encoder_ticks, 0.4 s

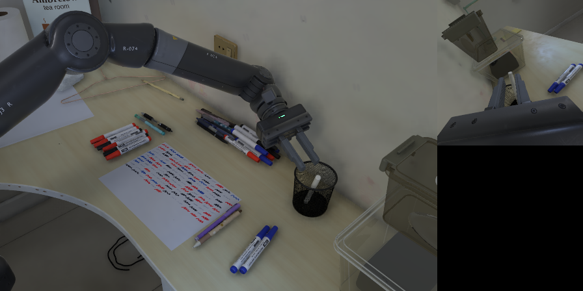R joints 36 66 -31 61 -45 74 -52, 349 -686 901, -80 -51 -31, -47 86 -19, 22. Camera -282 -557 1457, 77 7 -64, 8 -100 0
2453,2801,1700,2741,1532,2889,1457,22

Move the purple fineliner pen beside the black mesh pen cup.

2475,2746,1747,2723,1648,2944,1503,22
